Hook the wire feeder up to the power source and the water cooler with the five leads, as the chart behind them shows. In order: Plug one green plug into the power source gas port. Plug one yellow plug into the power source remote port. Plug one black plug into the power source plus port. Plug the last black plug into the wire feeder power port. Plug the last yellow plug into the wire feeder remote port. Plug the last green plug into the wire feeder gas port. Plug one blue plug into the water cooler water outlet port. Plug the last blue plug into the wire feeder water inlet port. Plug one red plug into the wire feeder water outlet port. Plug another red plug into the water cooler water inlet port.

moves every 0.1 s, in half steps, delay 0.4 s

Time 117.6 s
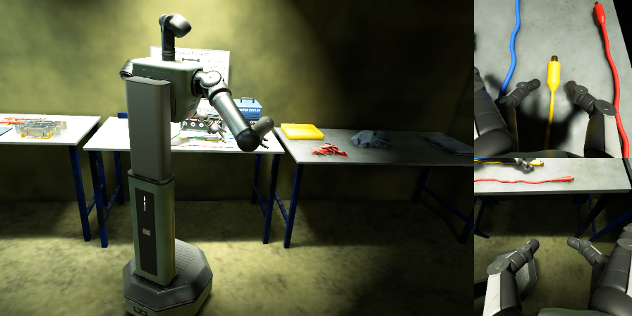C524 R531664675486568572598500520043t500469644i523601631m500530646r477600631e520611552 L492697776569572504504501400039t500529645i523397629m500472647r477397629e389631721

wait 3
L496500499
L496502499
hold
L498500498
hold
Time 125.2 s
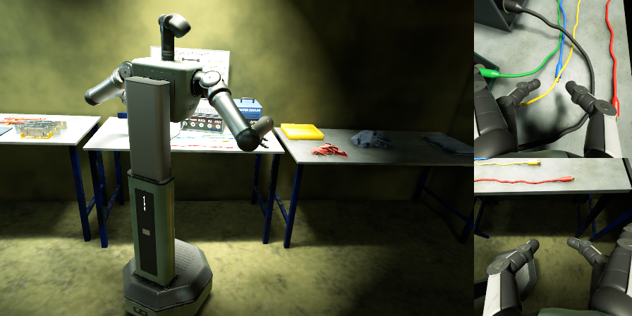C524 R531664675486568572598500520043t500469644i523601631m500530646r477600631e520611552 L363675777567572518520506402039t500529645i523398629m500473647r477398630e301614693

B516464486
B519457482
B521450480
B523446478
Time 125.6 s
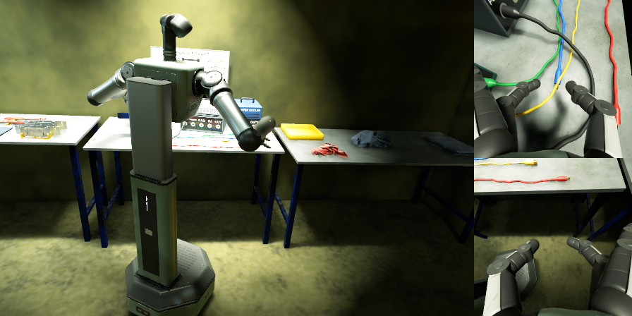C524 R536663674487568572598499518043t500469644i523601631m500530646r477600631e524611551 L370675778568571517518505402039t500529645i523398629m500473647r477398630e305614694

B525442476
B526439474
B527437474
B527438475
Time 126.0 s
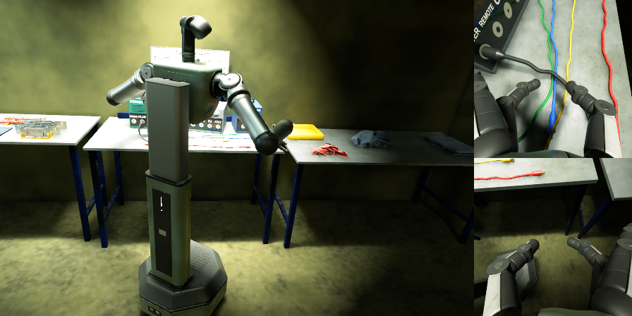C524 R566664665492568573599500512043t500469644i523601631m500530646r477600631e545611543 L406675780569572512512506401039t500529645i523398629m500473647r477398630e337614701

B526441476
B525443476
B522449479
B519454481
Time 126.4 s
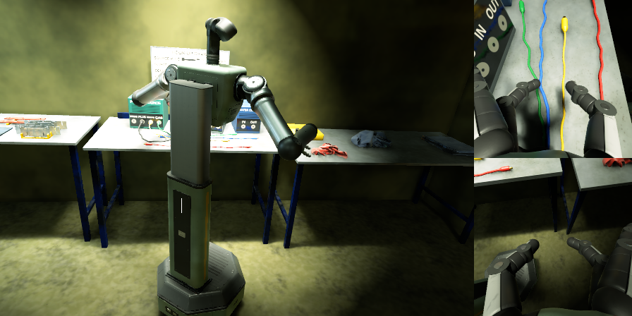C524 R598664653497568573600500504043t500469644i523601631m500530646r477600631e568611533 L448675780569572507504506400039t500529645i523398629m500473647r477398630e373614707

B516462484
B514470487
B510479491
B506487495
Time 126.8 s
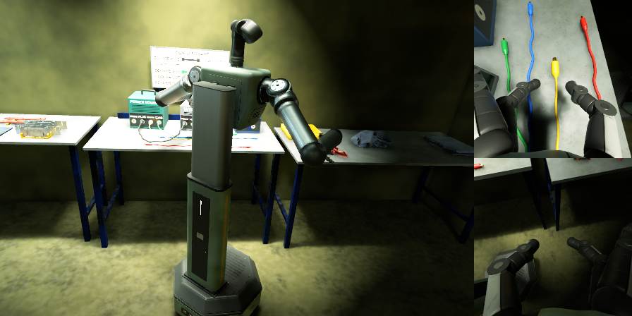C524 R622664642501568573600500498043t500469644i523601631m500530646r477600631e583611525 L480675778569572503498506400039t500529645i523398629m500473647r477398630e397614709

hold
hold
L496500499
hold
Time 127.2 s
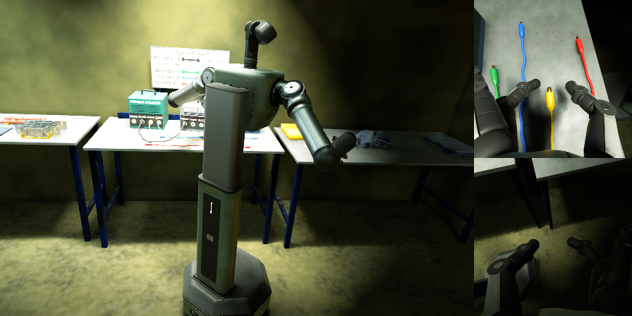C524 R636664634504568573600500495043t500469644i523601631m500530646r477600631e594611518 L499675775569572500495506400039t500529645i523398629m500473647r477398630e417614709

hold
hold
hold
hold
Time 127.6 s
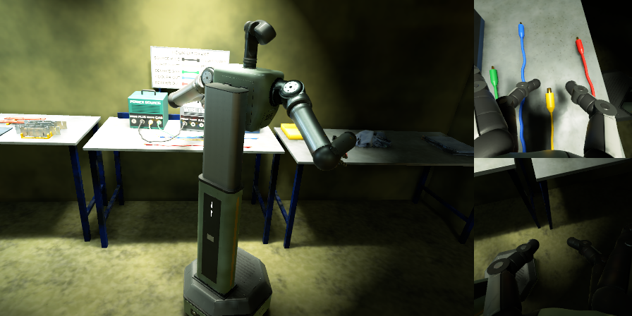C524 R635664635504568573600499495043t500469644i523601631m500530646r477600631e594611518 L498675775570572500495506400039t500529645i523398629m500473647r477398630e417614710

hold
L486538502498488500500
L475576506494476499500
L476586504494478499500
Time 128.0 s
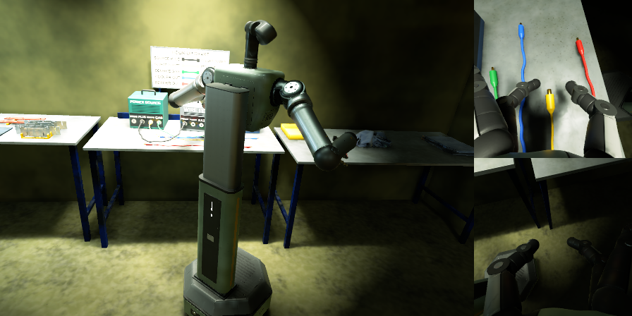C524 R636664635504568573600500495043t500469644i523601631m500530646r477600631e595611518 L499675775570572500495506400039t500529645i523398629m500473647r477398630e417614710

L482574503496484501500
L490554500
L493536497500496500500
L485516496
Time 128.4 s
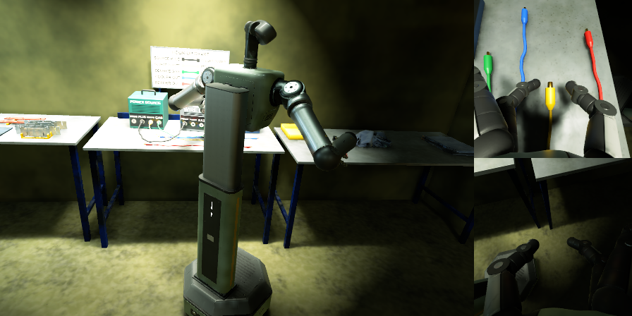C524 R636664635504568573600500495043t500469644i523601631m500530646r477600631e595611518 L495686777570572506505502400039t500529645i523398629m500473647r477398630e418617707

L477504496
L477502496
L485506494
hold
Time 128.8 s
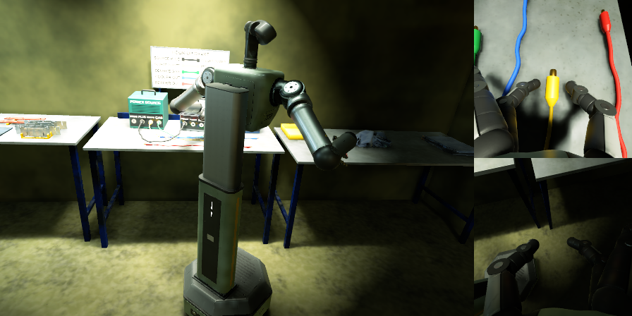C524 R636664635504568573600500495043t500469644i523601631m500530646r477600631e595611518 L493697777569572508511501401039t500529645i523398629m500473647r477398630e420622705

hold
L500502498
L498504498
hold
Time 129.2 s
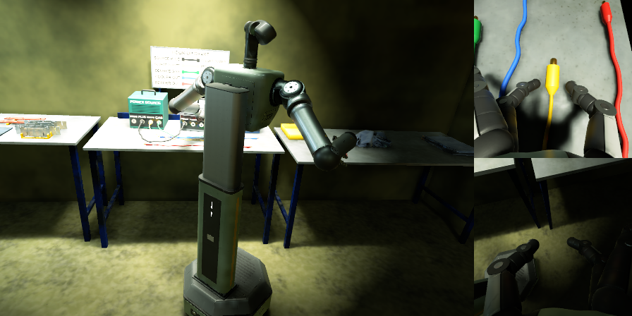C524 R636664635504568573600500495043t500469644i523601631m500530646r477600631e595611518 L489698777569572509511501401039t500529645i523398629m500473647r477398630e419622704

L500504498
Lt500501500
hold
Lt500498500m500502500
L500500498t500495500m500505500
L498498498m500505500
Lt500495500m500505500
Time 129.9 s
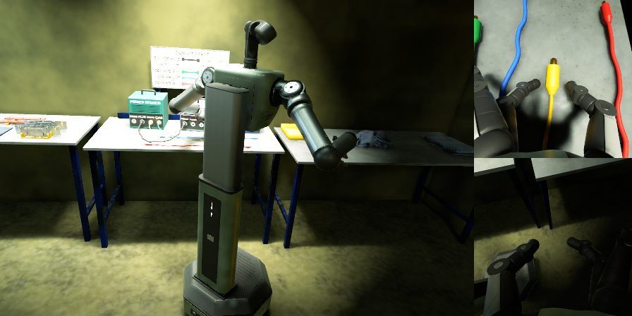C524 R636664635504568573600500495043t500469644i523601631m500530646r477600631e595611518 L489698777569572508511501401039t500529645i523398629m500473647r477398630e419622704

L500498500t500495500m500505500
Lt500495500m500505500
Lt500495500m500505500
L500500498t500495500m500505500
Lt500495500m500505500
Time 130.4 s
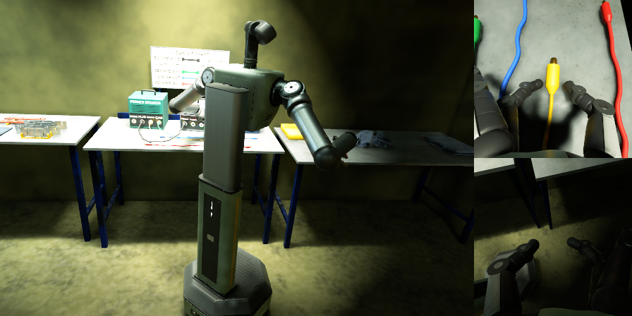C524 R636664635504568573600500495043t500469644i523601631m500530646r477600631e595611518 L489698777569572508511501401029t500525645i523398629m500478647r477398630e419621704

Lt500499500m500501500
L500502498t500490496i500501501m500516493r500501501
Lt500480491i500504504m500531483r500504503
Lt500473486i500507506m500539475r500507506
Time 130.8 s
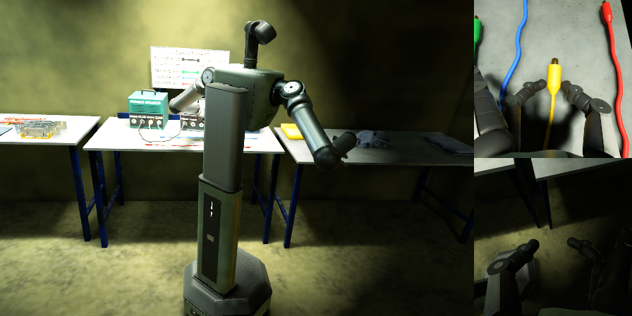C524 R636664635504568573600500495043t500469644i523601631m500530646r477600631e595611518 L489698777569572509511501401020t500520645i523398629m500483647r477398630e419621704

Li500507506m500538476
L500500498t500474487i500507505r500506505
L499492496i500507505r500508506
L499484496r500509506
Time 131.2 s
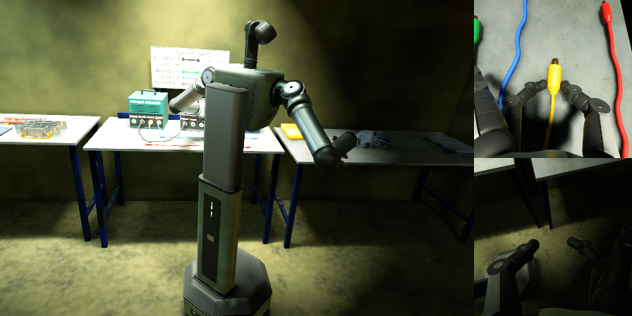C524 R636664635504568573600500495043t500469644i523601631m500530646r477600631e595611518 L489698777569572509511501401016t500519644i523400631m500485646r477400631e419622704

L500472498i500507504r500508505
L500462498t500477489i500506504m500536479r500507504
L500452498t500482493i500507504m500528486r500507504
L500450500t500488496i500507504m500519492r500507504
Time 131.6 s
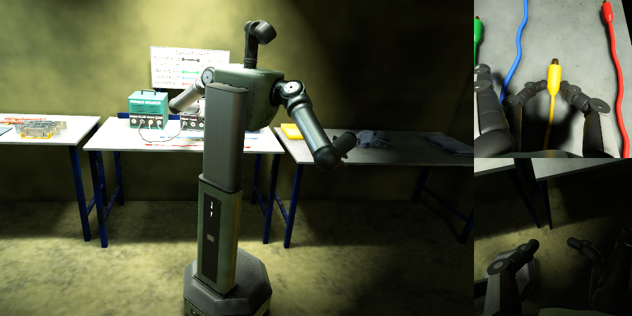C524 R636664635504568573600500495043t500469644i523601631m500530646r477600631e595611518 L489697777569572509511502401015t500518644i523408638m500485646r477405636e418621703

L500468498t500489496i500503502r500507504
Li500502501m500519492r500506503
hold
Li500499499
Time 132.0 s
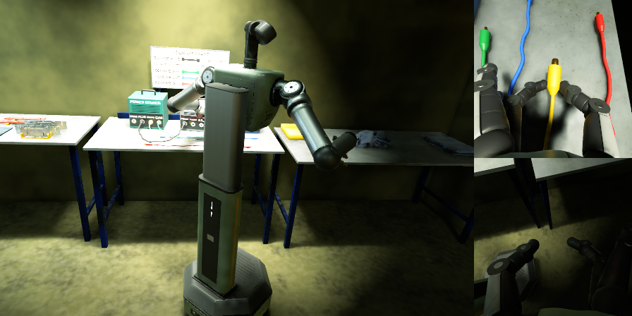C524 R636664635504568573600500495043t500469644i523601631m500530646r477600631e595611518 L489688777569572509511501401016t500518644i523416643m500485646r477415641e415618703

L496494499500498500500i500500499r500502501
L480476503502486502500
L461458507505472505500i500502501r500501500
L451450508505466505500i500504502
